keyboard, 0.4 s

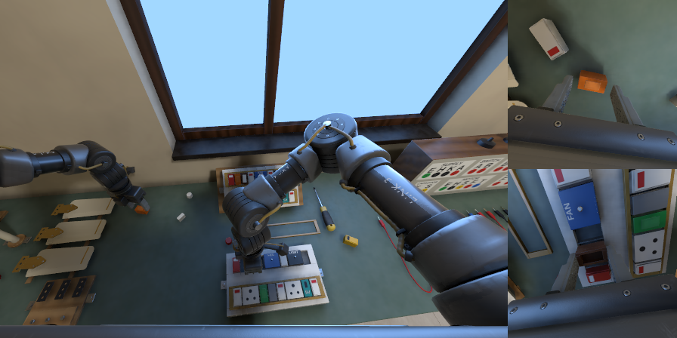R -7 634 178, 0 100 -1, 11 -1 -99, 43. L -469 665 393, 1 100 0, 99 -1 -17, 60. Base. Head 0 48. Camera 707, 0 74 67, 100 0 0

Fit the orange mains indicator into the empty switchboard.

R> f20 x10 L> f9 x19
